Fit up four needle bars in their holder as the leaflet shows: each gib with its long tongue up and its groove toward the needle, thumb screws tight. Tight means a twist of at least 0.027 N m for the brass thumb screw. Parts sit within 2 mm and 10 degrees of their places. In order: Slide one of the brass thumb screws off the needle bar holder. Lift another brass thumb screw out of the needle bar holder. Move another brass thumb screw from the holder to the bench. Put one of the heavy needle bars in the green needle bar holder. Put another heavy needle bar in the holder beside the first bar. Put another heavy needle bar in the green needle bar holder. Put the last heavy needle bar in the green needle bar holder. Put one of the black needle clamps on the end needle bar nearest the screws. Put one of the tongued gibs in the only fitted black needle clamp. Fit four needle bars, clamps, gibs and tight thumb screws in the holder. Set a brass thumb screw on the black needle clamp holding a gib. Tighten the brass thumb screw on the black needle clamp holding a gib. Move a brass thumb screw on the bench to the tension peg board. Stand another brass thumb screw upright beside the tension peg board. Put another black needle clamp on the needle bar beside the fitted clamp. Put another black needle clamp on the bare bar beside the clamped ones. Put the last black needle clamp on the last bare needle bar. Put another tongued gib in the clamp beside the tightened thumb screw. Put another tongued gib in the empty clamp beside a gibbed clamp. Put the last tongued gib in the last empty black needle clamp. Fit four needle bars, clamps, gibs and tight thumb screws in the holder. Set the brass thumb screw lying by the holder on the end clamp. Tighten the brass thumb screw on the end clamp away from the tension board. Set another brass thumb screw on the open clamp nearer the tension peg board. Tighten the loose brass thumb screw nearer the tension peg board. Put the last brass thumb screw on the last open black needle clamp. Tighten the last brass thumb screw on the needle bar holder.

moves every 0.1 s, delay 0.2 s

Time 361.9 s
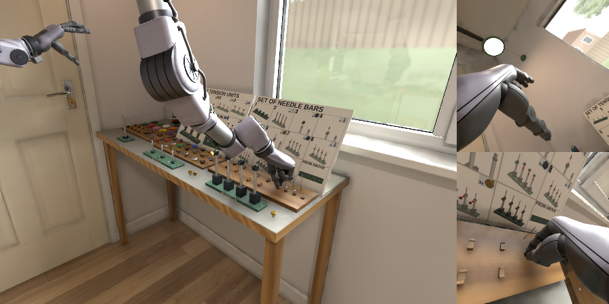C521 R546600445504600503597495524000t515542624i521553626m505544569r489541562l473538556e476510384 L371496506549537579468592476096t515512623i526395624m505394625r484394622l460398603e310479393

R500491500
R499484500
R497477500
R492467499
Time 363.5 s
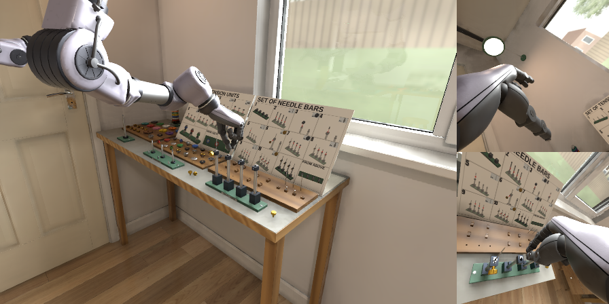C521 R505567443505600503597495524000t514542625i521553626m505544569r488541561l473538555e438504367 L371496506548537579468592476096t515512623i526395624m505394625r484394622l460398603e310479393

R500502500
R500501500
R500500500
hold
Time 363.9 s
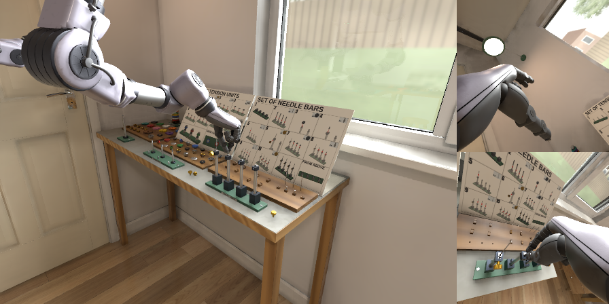C521 R504569443505600503597494524000t514542625i521553626m505544569r488541561l473538555e436503368 L371496506548537579468592476096t515512623i526395624m505394625r484394622l460398603e310479393

hold
R500501499501504500500t503505499i500494498m500500499
R499502499502507500500
R499502500502506500500
hold
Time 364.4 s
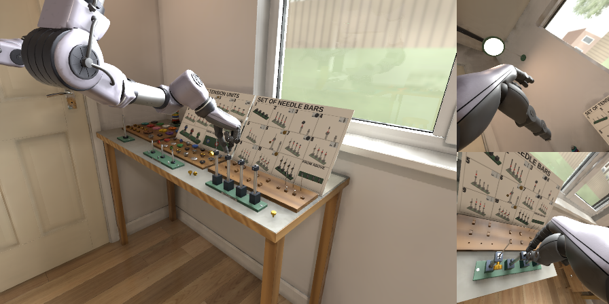C521 R504569443505600504598494520000t515542625i521553626m505544568r488541561l473538555e436504368 L371496506549537579468592476096t515512623i526395624m505394625r484394622l460398603e310479393

R500501500
R500501500
hold
hold
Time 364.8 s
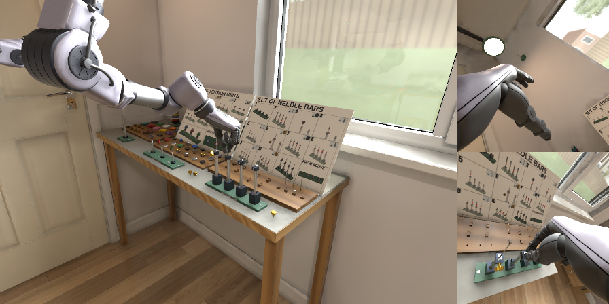C521 R504570443505600505598494517000t515542625i521553626m505544568r488541561l473538555e435504369 L371496506549537579468592476096t515512623i526395624m505394625r484394622l460398603e310479393

R500501500
R500502500
R500502500
R500502500
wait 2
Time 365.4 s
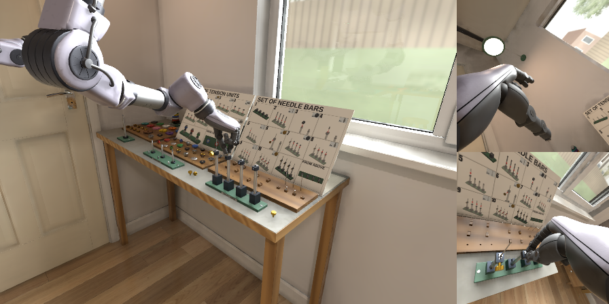C521 R504570443505600505598494517000t515542625i521553626m505544568r488541561l473538555e435504369 L371496506549537579468592476096t515512623i526395624m505394625r484394622l460398603e310479393

Rt501505498
hold
hold
hold
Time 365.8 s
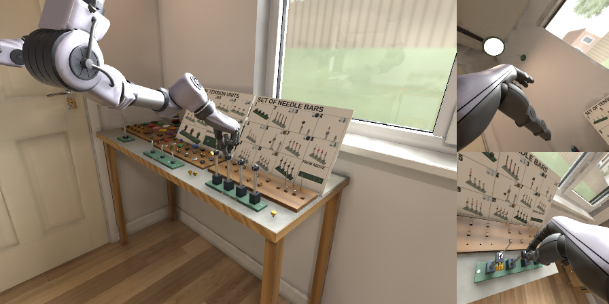C521 R504571443505600505598494517000t515542625i521553626m505544568r488541561l473538555e435504369 L371496506549537579468592476096t515512623i526395624m505394625r484394622l460398603e310479393

R500501500
hold
R500502501
hold
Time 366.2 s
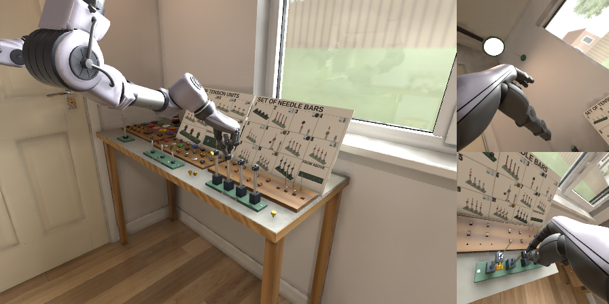C521 R504571443505600505598494517000t515542625i521553626m505544568r488541561l473538555e435504369 L371496506549537579468592476096t515512623i526395624m505394625r484394622l460398603e310479393

R500501500
hold
hold
hold
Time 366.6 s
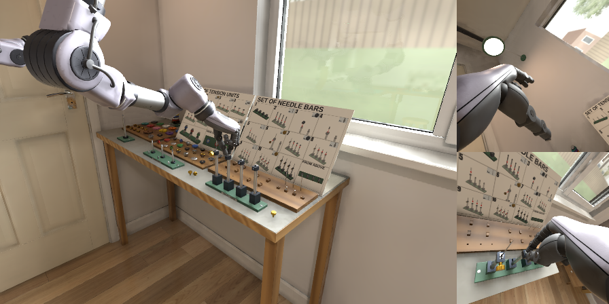C521 R504571443505600505598494517000t515542625i521553626m505544568r488541561l473538555e436504369 L371496506549537579468592476096t515512623i526395624m505394625r484394622l460398603e310479393

Rt501502499i500498499
Rt500499500i500501500
hold
Rt500499500i500501500
Rt500499500i500501500
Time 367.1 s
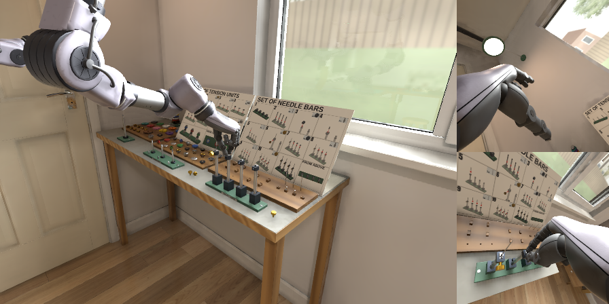C521 R504571443505600505598494517000t515540625i521554626m505544568r488541561l473538555e436504369 L371496506549537579468592476096t515512623i526395624m505394625r484394622l460398603e310479393

Rt500498500i500502500
Rt500494500i500505500m500500501r500500501l500500501
Rt500495500i500503500m500500503r500499503l500499502
Rm500500505r500499504l500499503
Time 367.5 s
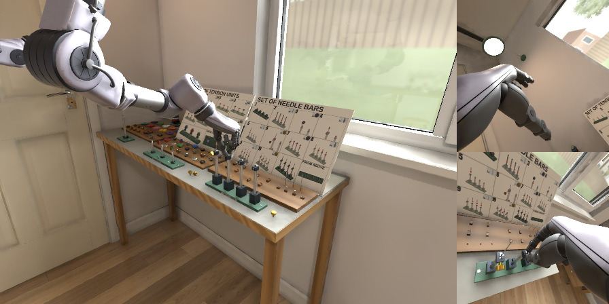C521 R504571443505600505598494517000t515539625i521556626m505544568r488541561l473538555e436504369 L371496506549537579468592476096t515512623i526395624m505394625r484394622l460398603e310479393

hold
Rm500500503r500500502l500500502
hold
R500499500m500500501
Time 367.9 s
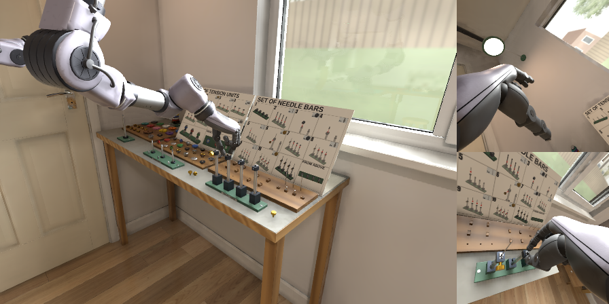C521 R504571443505600505598494517001t515534625i521558626m505544573r489540565l473538559e436504369 L371496506549537579468592476096t515512623i526395624m505394625r484394622l460398603e310479393

R500497500
R502493500
R505490499
R515488498500499500500
R527489496
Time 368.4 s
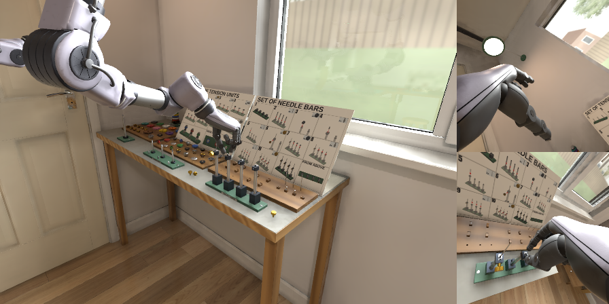C521 R504569443505600505598494517001t515534625i521558626m505544574r489540566l473538559e436504369 L371496506549537579468592476096t515512623i526395624m505394625r484394622l460398603e310479393

R542493494499498500500
R552498492499498500500
R557505492500498500500
R560512491500498500500
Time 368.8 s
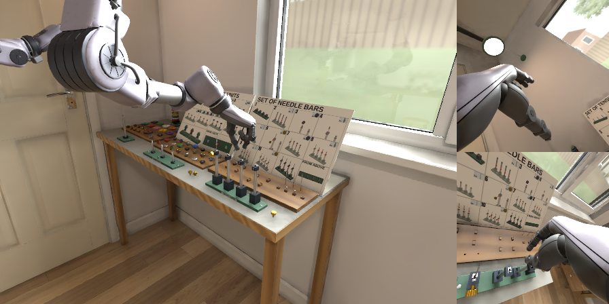C521 R517566441505600505598494519001t515534625i521558626m505544574r489540566l473538559e448504364 L371496506549537579468592476096t515512623i526395624m505394625r484394622l460398603e309479393

R560519491499498500500
R555525492
R545534493500499499500
R538541494500498499500
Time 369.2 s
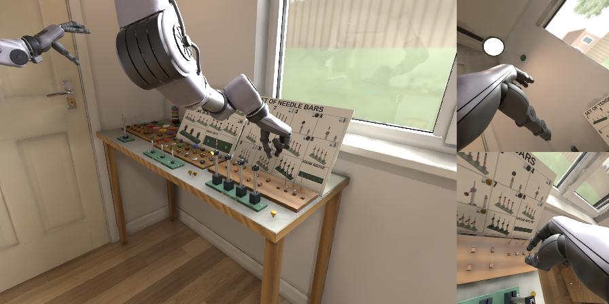C521 R542572437504600504597495522001t515534625i521558626m505544574r489540566l473538559e476501360 L371496506549537579468592476096t515512623i526395624m505394625r484394622l460398603e309479393

R525541496
R516537498
R507529499
R501519500
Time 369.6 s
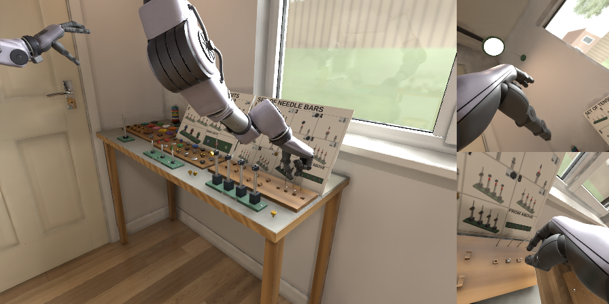C521 R557588434504600504597495523001t515534625i521558626m505544574r489540566l473538559e484503369 L371496506548537579468592476096t515512623i526395624m505394625r484394622l460398603e310479393

R499509500
R499504500
hold
hold
